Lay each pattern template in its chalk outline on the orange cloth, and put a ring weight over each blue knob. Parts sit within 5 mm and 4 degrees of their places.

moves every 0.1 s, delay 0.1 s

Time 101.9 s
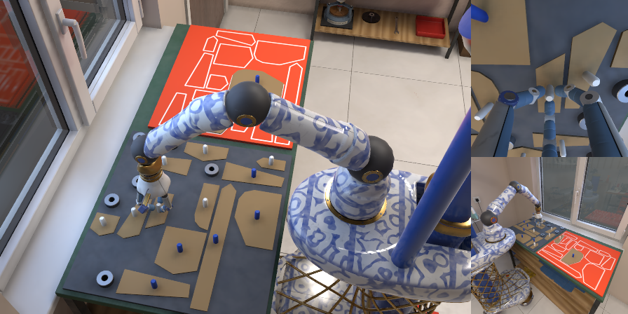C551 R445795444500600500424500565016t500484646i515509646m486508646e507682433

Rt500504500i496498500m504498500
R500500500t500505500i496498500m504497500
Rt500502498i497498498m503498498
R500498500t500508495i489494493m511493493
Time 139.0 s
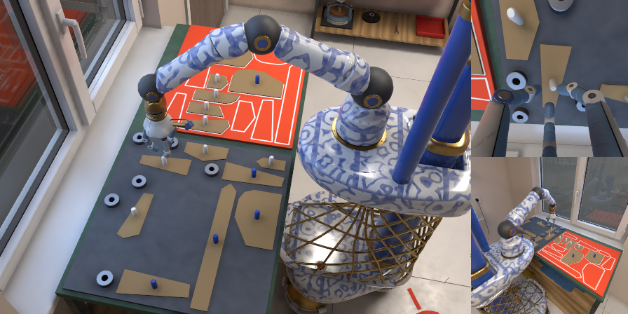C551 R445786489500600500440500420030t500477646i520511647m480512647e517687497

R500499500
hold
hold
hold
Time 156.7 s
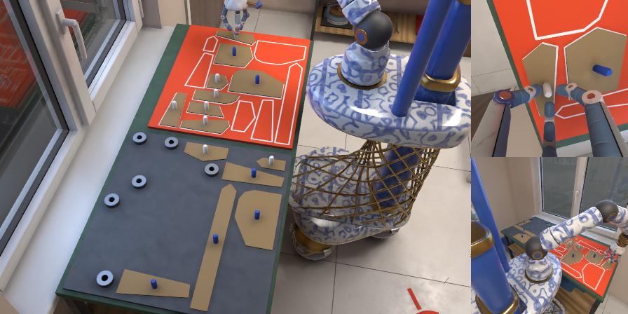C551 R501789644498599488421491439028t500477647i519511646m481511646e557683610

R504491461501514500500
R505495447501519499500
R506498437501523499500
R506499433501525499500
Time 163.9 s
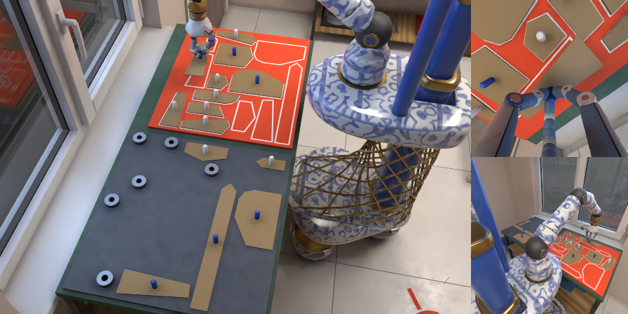C551 R469782599500600500400500497008t500491646i512507646m488506646e536680575

R502527500
R501524500
R501518500500501500500
R500511500
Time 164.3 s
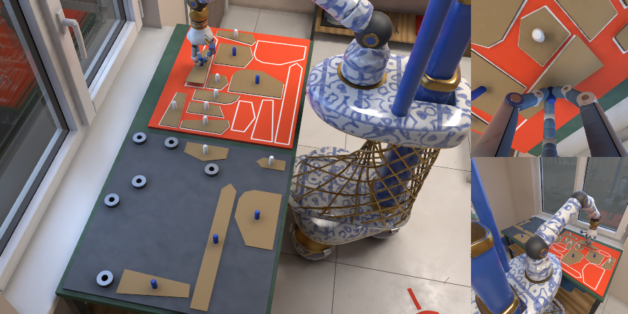C551 R470793599500600499400500500008t500491646i512507646m488506646e533686577

R500504500
R500501500
hold
Ri478491487m521491487
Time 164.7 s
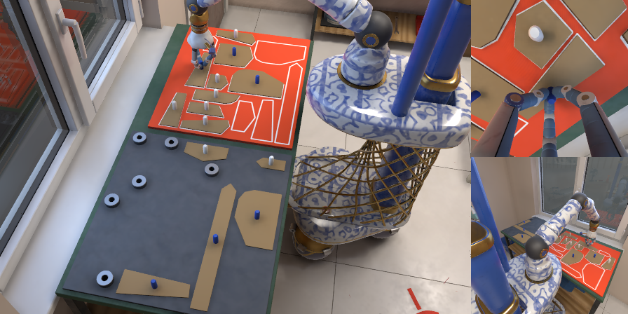C551 R470795599500600499400500500008t500491646i512507646m488506646e533687577

Rt500510495i483493491m516493491
Rt500503498i494498497m506497497
R500501500t500499500i501500500m499500500
Rt500499500i501501500
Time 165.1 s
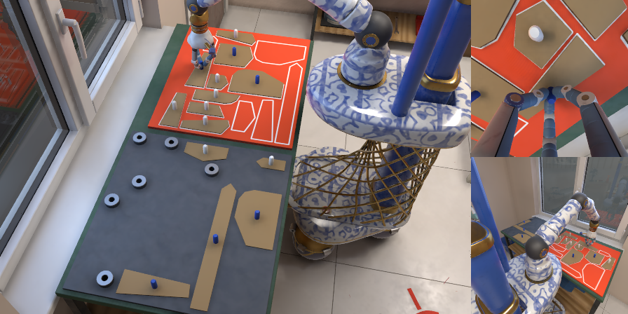C551 R470795599500600499400500500010t500490646i513507646m488507646e533687577

Rt500498500i501501500m499501500
Rt500498500i501501500m499501500
R500499500t500493500i504503500m495503500
R500492500t500490500i507505500m493505500
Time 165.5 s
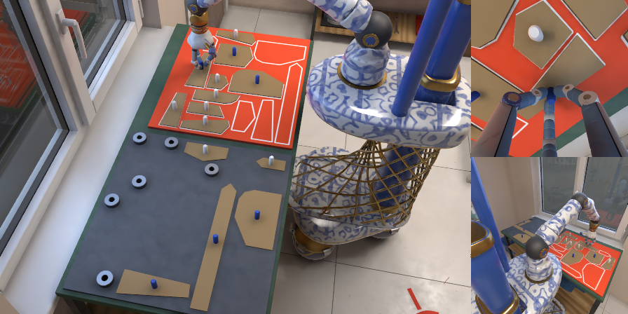C551 R470795599500600499400500500016t500486646i515509647m485508646e532687577

R500486500i506503500m494504500
R501482495500502500500t500495500i502501500m497502500
R501482488500505500500
R502487474500510500500
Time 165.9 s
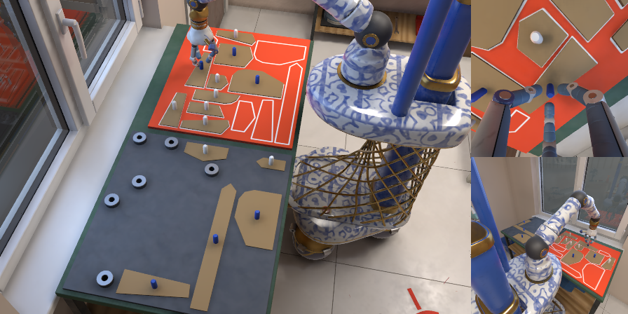C551 R470789598500600499400500503030t500478646i520512647m480512646e534684576

R503492461500515499500
R504496446500521499500
R504499437500526499500
R505499432501527500500
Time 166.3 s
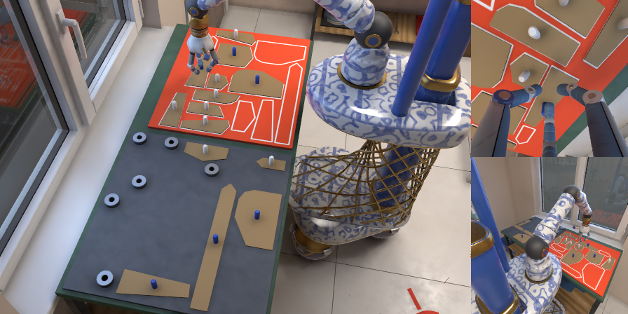C551 R471786576500600499405500532030t500477646i520511646m480512646e535677561

R505499431501528500500e504493451
R505499432500528500500e505496452
R504500433500527500500
R505500433500527499500
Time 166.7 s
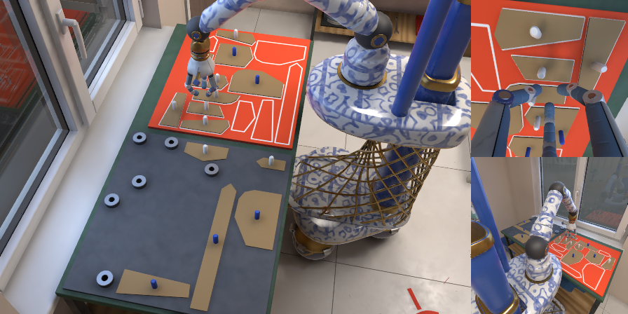C551 R473786547499600500426499567030t500477646i520511646m480512646e538675541

R505500432500528499500
R505500433500527500500
R505500433500527500500
R504499438500525500500
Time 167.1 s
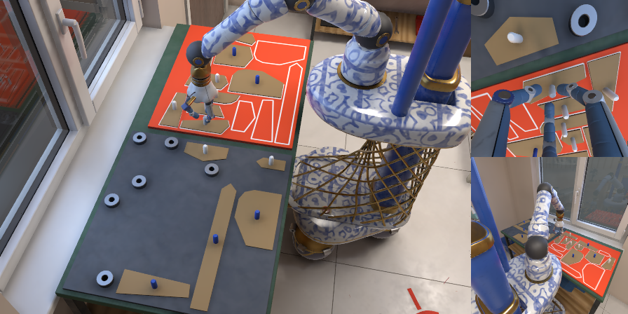C551 R475786518500600500458500591030t500477646i520511646m480512646e541678523

R504500447500522500500
R503500460500517500500
R502500473500511500500
R501499487
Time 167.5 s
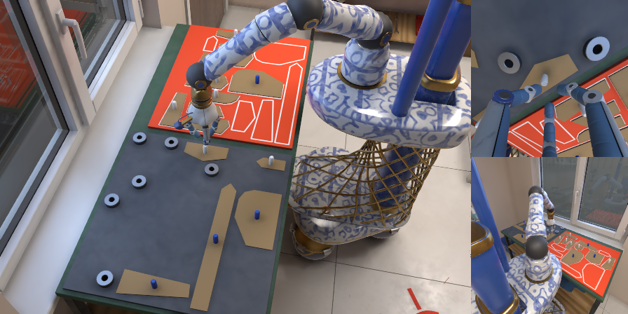C551 R477786500500600501482499598030t500477646i520511646m480512646e544682513

R500500496499502500500
R500500500
hold
R500501500t500502500i498499500m502499500
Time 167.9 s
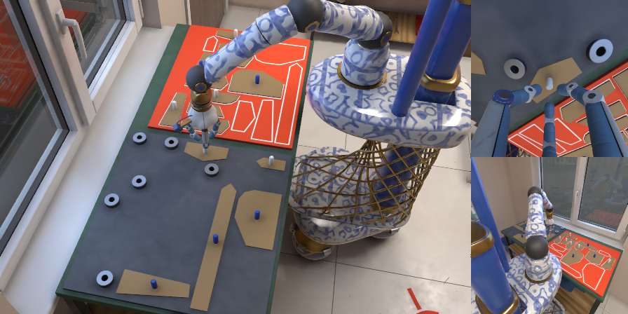C551 R477786499500600500484500599030t500477646i520511646m480512646e544682513

R500510500t500504500i496498500m504498500
R500518500t500504500i496498500
R500520500t500504500i496498500m504498500
R500516501t500504500i496498500m504498500
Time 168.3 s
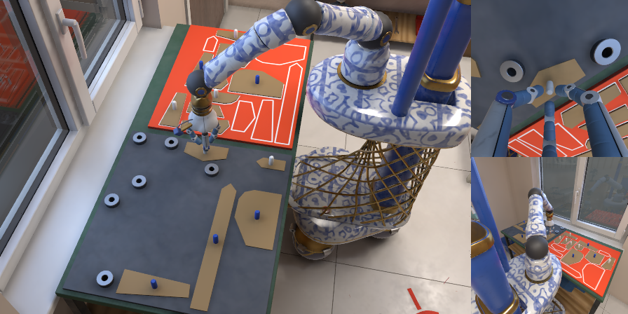C551 R477792498500600500484500599021t500482646i516509647m484510647e542685512

R500511501t500504500i496497500m504498500
R500507500t500504500i496497500m504497500
R500503500t500504500i496497500m504497500
Rt500502500i499500500m504497500
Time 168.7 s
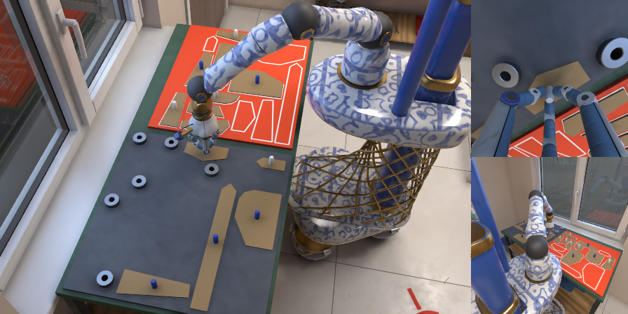C551 R477796499500600500484500599012t500486647i512507647m487507647e541687512

Rt500503498i494497497m505497497
Rt500509495i487493492m512493492
R500498500t500511494i484491490m514492490
R500489500i485492491m514493492
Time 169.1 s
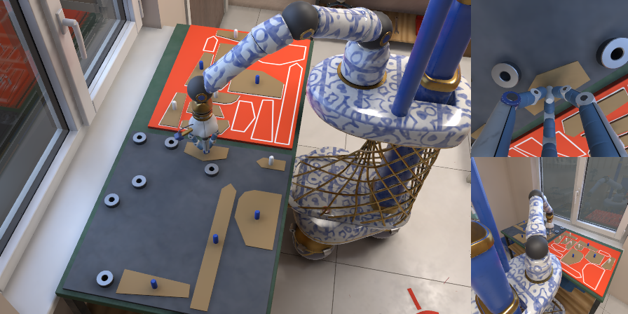C551 R477795499500600500484500599010t500487646i511506646m489506646e541687512

R500480501
R502473503500497500500i485492491m514493492
R505471505500493500500t500511495
R510479511500487500500i484491490m515492491
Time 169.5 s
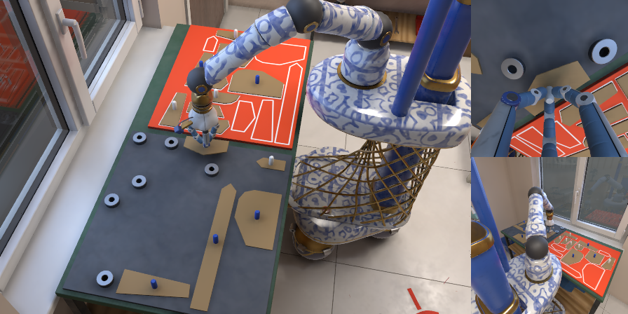C551 R477786500500600500479500598009t500487646i511506646m489506646e545680514

R515487519500480500500t500511494
R520494526500472500500
R523498530500467500500t500513493i482490488m517491489
R525500532501464499500t500514493i480489487m519490488
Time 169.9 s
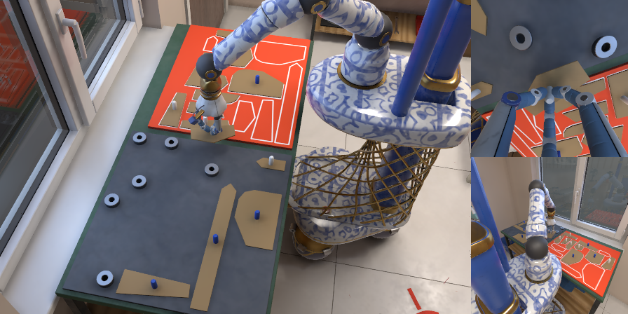C551 R484782508499600500449500586009t500487646i511506646m489506646e548673519

R525499531501464499500
R525499531500465499500
R526499532500464500500
R526499533500464500500
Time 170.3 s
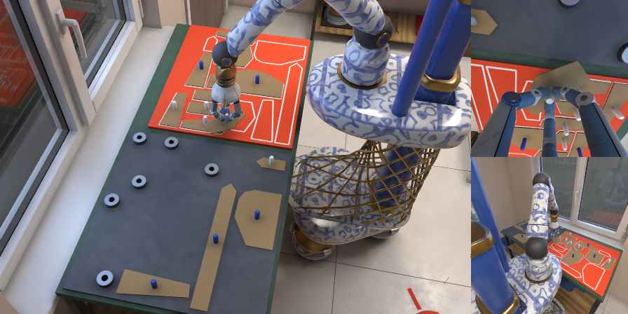C551 R496782523499600500410499543009t500488646i511506646m489506646e552662532

R525499531500465499500
R523500529500467499500
R520500525500471499500
R515499519500478499500
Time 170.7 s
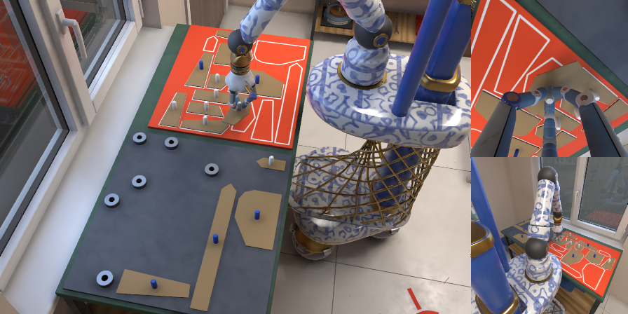C551 R505782534499600500400499502009t500488646i511506646m489506646e555658541

R510500513500486499500
R504500506500493500500
hold
hold
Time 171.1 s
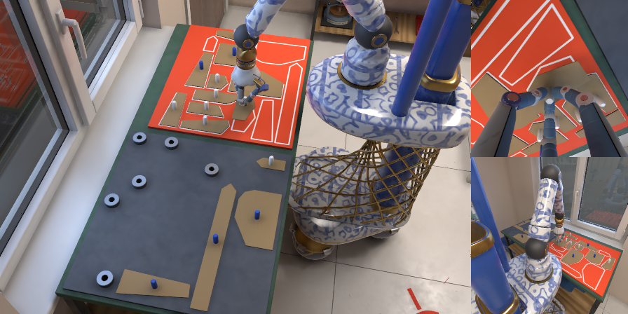C551 R509782539499600500401499483009t500488646i511506646m489506646e557656546

R500511501500501499500
R500521502499502499500
R500526501
R500523501
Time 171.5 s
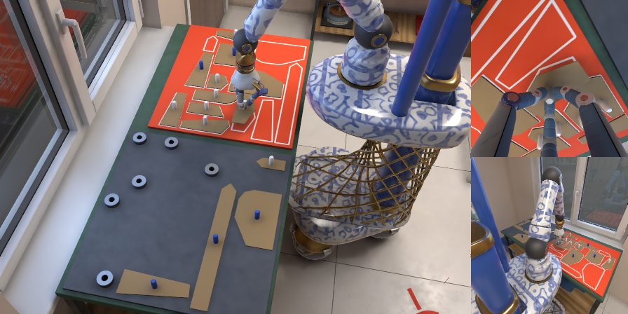C551 R508790539501600499401501485009t500488646i511506646m489506646e552659546

R501518500
R500511500
hold
R500501500
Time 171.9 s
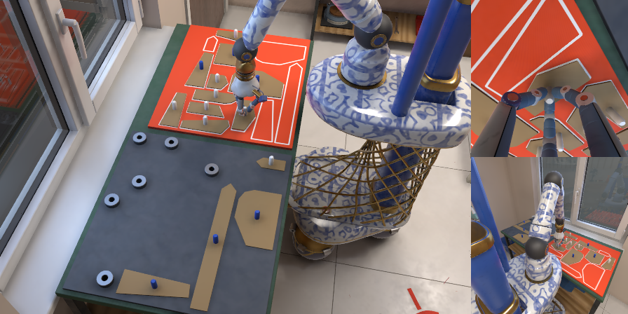C551 R508795539501600499401500485009t500488646i511506646m489506646e548663545

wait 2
R500500500t500510495i485491491m514492492
R500501501t500504498i495497497m505497497
Rt500499500i501500500m499500500
Rt500499500i501501500m499501500
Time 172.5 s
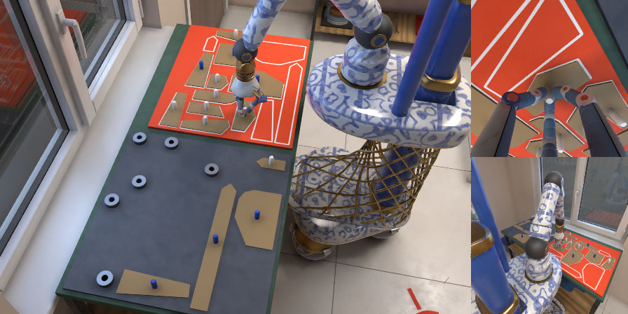C551 R508795539500600499401500485013t500486646i513507647m488507646e548663545

Rt500498500i501501500m499501500
R500499500t500498500i501501500m498501500
R500492500t500494500i505503500m495503500
R500485499t500493500i507504500m494504500
R501482495500501500500m495503500
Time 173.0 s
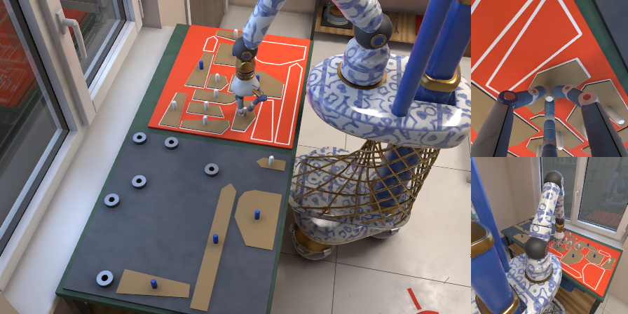C551 R508792539500600499401500485022t500480646i517509647m484510646e550661546

R501482488500504500500i503502500
R502486474500509500500m498501500
R503492460501513500500t500499501
R504497445501518500500
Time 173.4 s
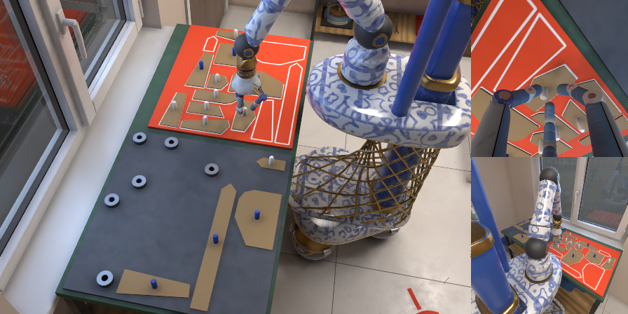C551 R509787529500600499400500497029t500477646i520511647m481512646e555658539

R505499435500522500500
R505500431500523500500
R505500432500523500500
R506500432500523500500
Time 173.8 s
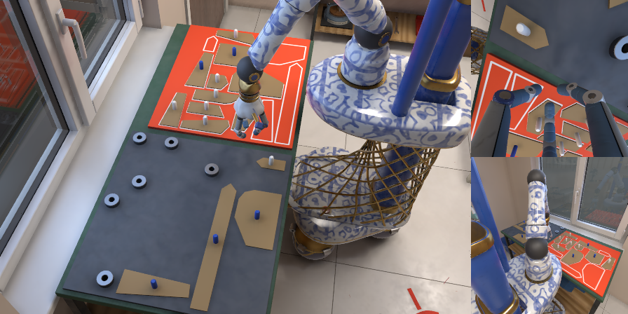C551 R511786501500600500404500529030t500477647i520511647m480512646e559662522

R506500432500523500500
R505500431500523501500
R505500430499523501500
R505500432499523500500
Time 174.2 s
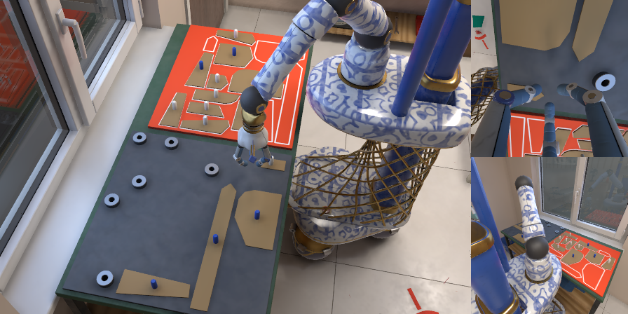C551 R514786471500600500419500559030t500477647i520511647m480512646e563670505

R505500433500523500500
R505501438500521501500
R505500445499518501500
R503500460499514500500
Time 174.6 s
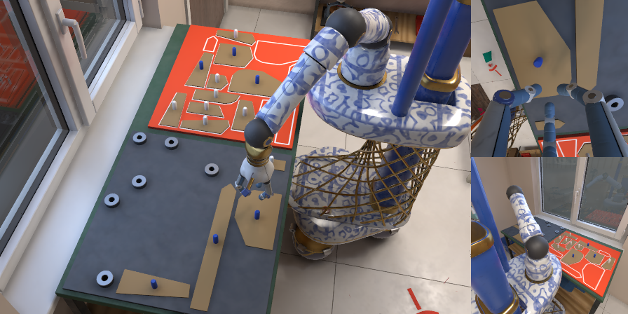C551 R516786445500600501441499581030t500477647i520511647m480512646e567682491

R501500473499510500500
R500500487
hold
hold
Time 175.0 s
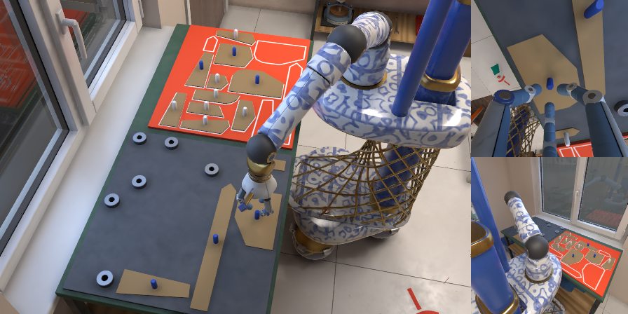C551 R517786437500600500449500586030t500477647i520511647m480512646e568687488

hold
R500500500
hold
R500505500t500506500i496498500m503498501
R500514501
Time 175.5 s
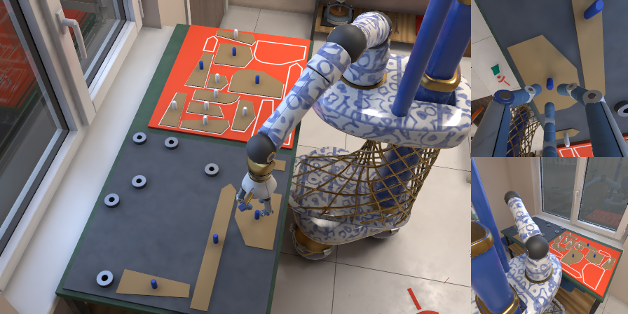C551 R516786437500600500448500586030t500477647i520511647m480512646e568687488

R500519501t500506500i496498500m504498500
R500518500t500506500i496497500m505497500
R500513500t500506500i496497500m505497500
R500509500t500506500i496497500m505497500
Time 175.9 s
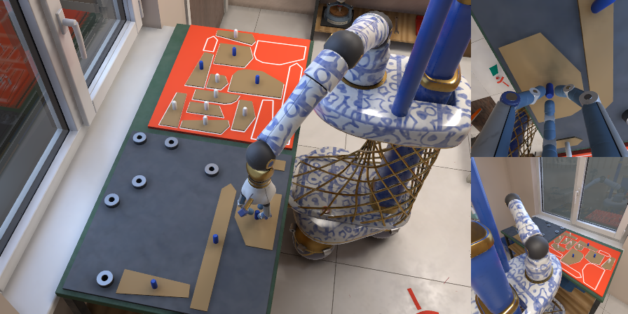C551 R516794437500600500448500586015t500486647i514508647m486508647e566691486

R500505500t500506500i495498500m505497500
Rt500502499i498499499m502499499
Rt500507495i490495494m510494494
Rt500513492i483491489m517490488
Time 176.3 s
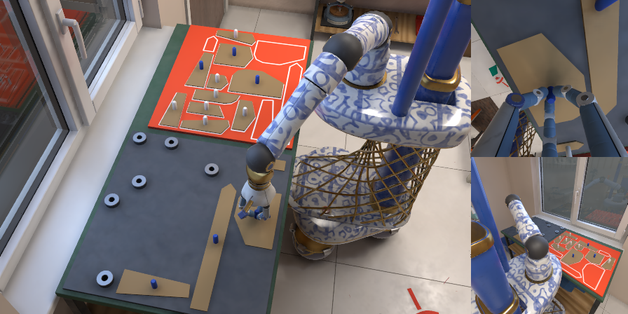C551 R516795437500600500448500586011t500489647i513507647m487507647e566692486

Rt500516490i479489486m521488485
R500494500t500515492m521489487
R500484500
R500475503
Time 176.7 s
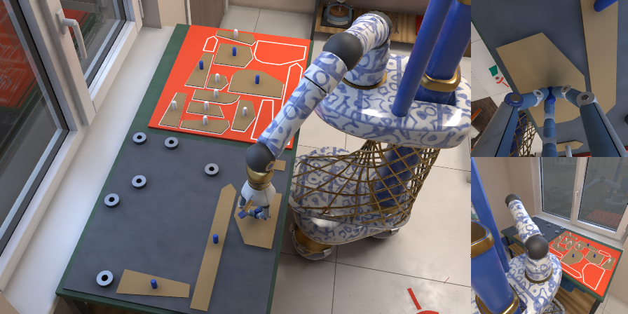C551 R516793437500600500448500586008t500490646i512506646m488507646e566690487

R499470508500498500500
R498474519500496500500e506477511
R496483533500493500500
R496491548501489500500
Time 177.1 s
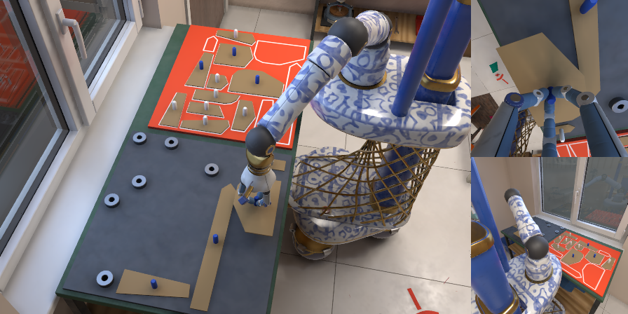C551 R516783445500600499444500583008t500490646i512506646m488507646e568680492

R495496560501485500500
R496498567500484500500
R497499570500484499500
R499499570501483499500
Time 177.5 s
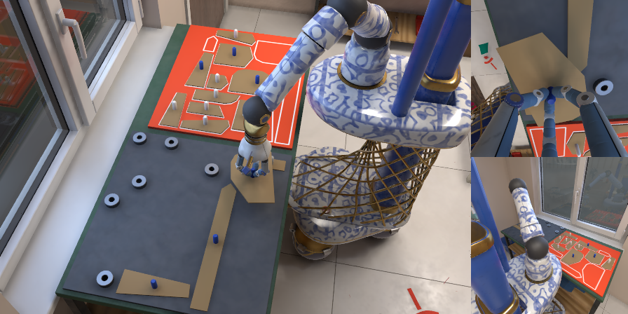C551 R514782468499600499429500570008t500490646i512506646m488507646e567670501

R500499568501484500500
R502499569501484500500
R503499569501483500500
R504499569501483499500
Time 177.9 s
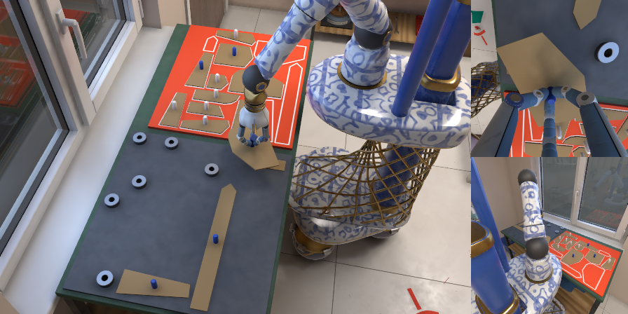C551 R514782498499600499414500551008t500490646i512506646m488507646e564660517

R505499568501484499500m521490486
R507499568501484500500
R508499568500484500500
R510500568500484499500
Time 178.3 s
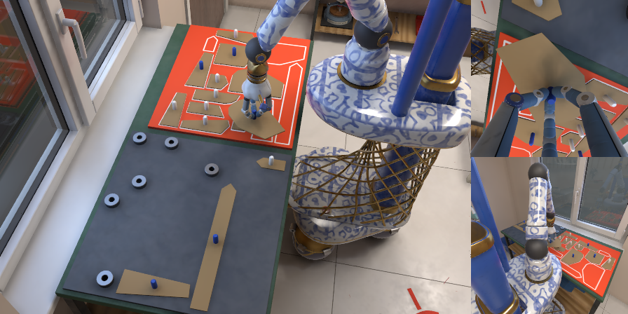C551 R517782530499600499403499526008t500490646i512506646m488507646e563653538

R511500568501483499500
R512499567501483500500
R514499567501483500500
R515500567500483500500
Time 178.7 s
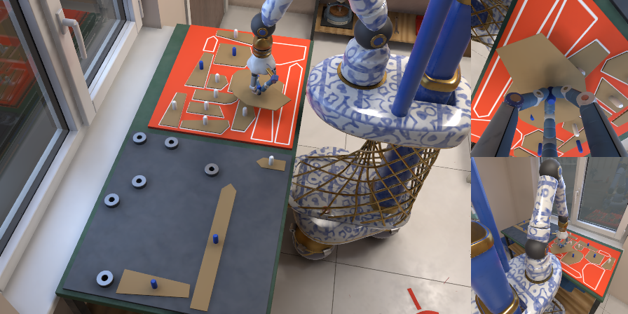C551 R523782559500600500400500502008t500490646i512506646m488507646e565651553

R516500567500483500500
R518500566501484500500
R520500565501484500500e506501529
R521500566501483500500
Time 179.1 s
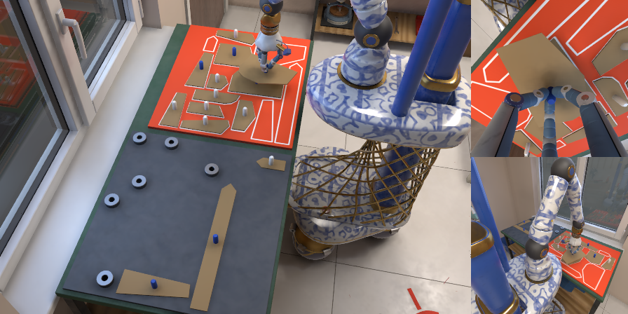C551 R530782586499600499403499478008t500490646i512506646m488507646e568650568

R521500566501483500500t500513493i479490487
R521500562501484500500
R521500557501486500500
R517500545501489500500
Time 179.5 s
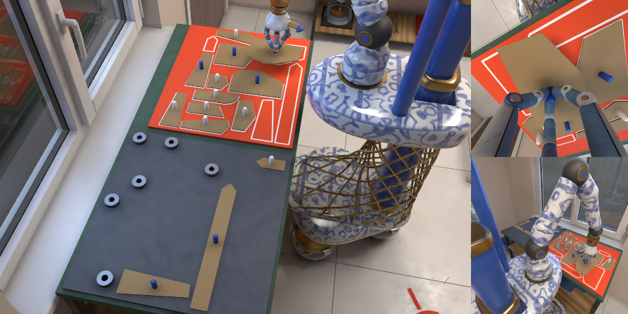C551 R540782613499600499410499456008t500490646i512506646m488507646e572653582

R512500532501492500500
R507499518501495500500
R503499507
hold
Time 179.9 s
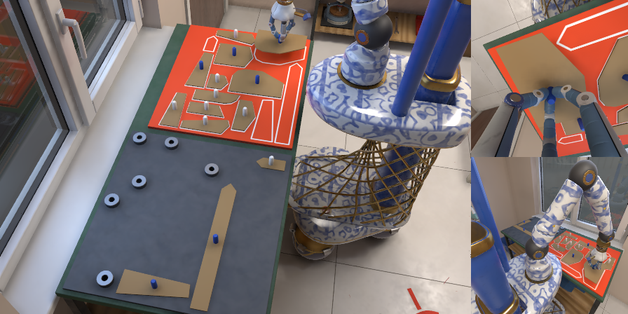C551 R543782622499600500414499449008t500490646i512506646m488507646e574654587

R500500500500500499500
hold
Ri479491487m522491487
R500505500500499501500
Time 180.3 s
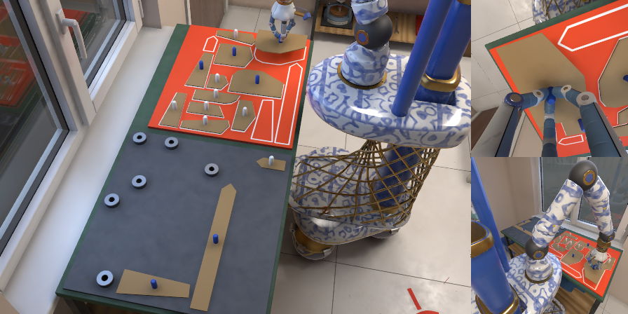C551 R544782622500600500414500449008t500490646i512507646m488507646e574654587

R501516502501498501500
R501524502
R501526501
R501521500
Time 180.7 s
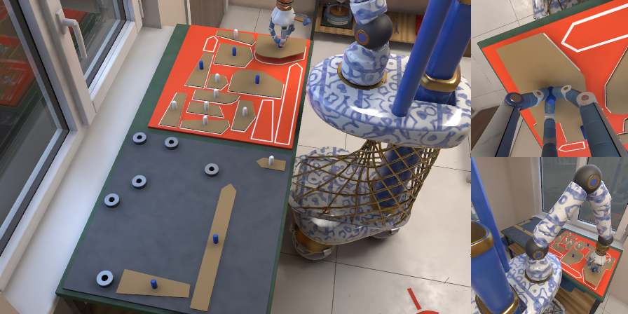C551 R544791623499600500415500447008t500491646i512507646m488507646e570658592

R501514500
R500507500
hold
hold
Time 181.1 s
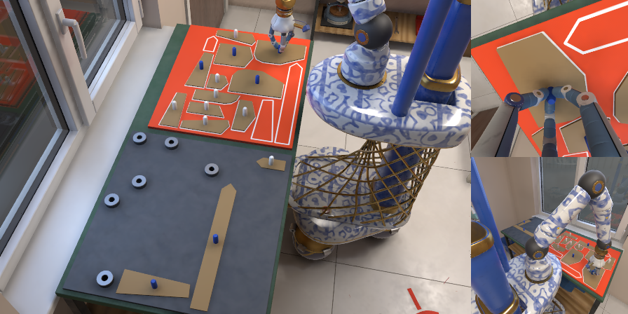C551 R544795623499600501415500447008t500490646i512507646m488507646e568661594

hold
R500501500t500510495i483493491m517493490
R500502500t500503498i494498497m506497497
Rt500499500i501500500m499500500
Rt500499500i501501500m499501500
R500501500t500498500i501501500m499501500
R500499500t500498500i501501500m499501500
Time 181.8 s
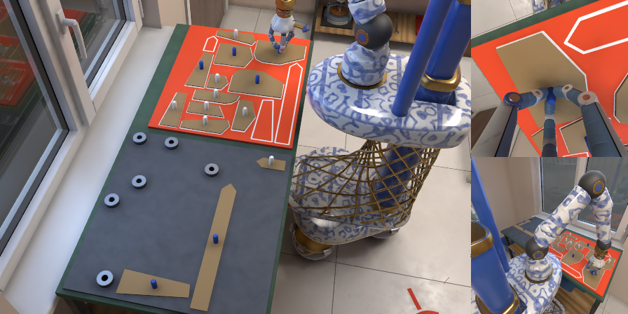C551 R544796623499600501415500447013t500489646i514508647m486508647e568661595

R500492500t500493500i504503500m496503500
R500485499t500490500i507505500m493504500
R498481495i506503500m495503500
R495481490t500495500i503501500m497501500
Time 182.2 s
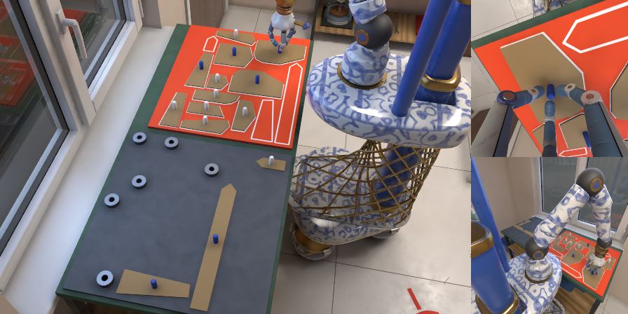C551 R543790622499600501415500447028t500479646i520511646m481512647e570658591

R489486478500501500500
R484492465500502500500
R480496452499503500500
R478498444499504500500
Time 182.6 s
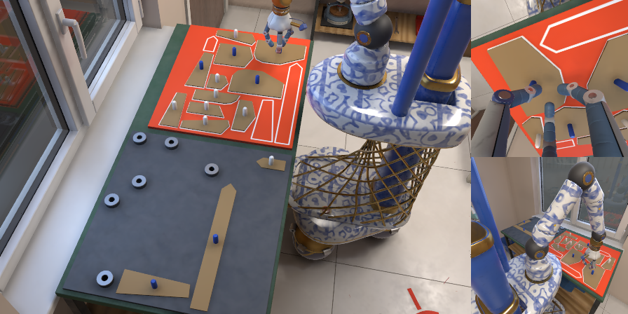C551 R537786608499600501414500450030t500477646i520511646m480511647e569654581

R478500439500504499500
R479500437500504499500
R482500437499504500500
R485500437499504500500
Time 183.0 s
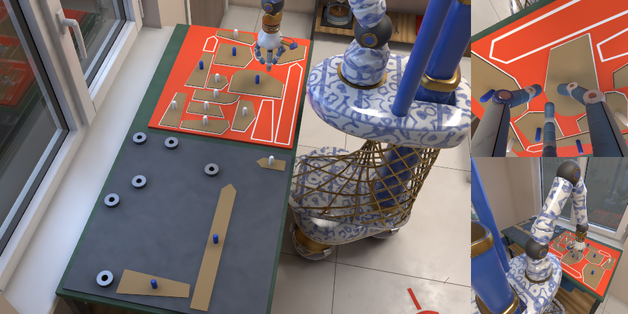C551 R528786582500600501411500455030t500477646i520511646m480511647e564652567

R487500436499504500500
R489500435499504500500
R492499436499504500500
R494499436500504500500
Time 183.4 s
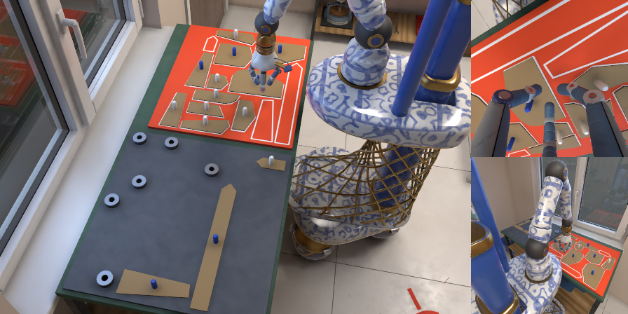C551 R524786554500600501408500461030t500477646i520511646m480511647e562652552

R497500435500504500500
R499500434499504500500
R502500435499504500500
R503500434499504501500e507506463
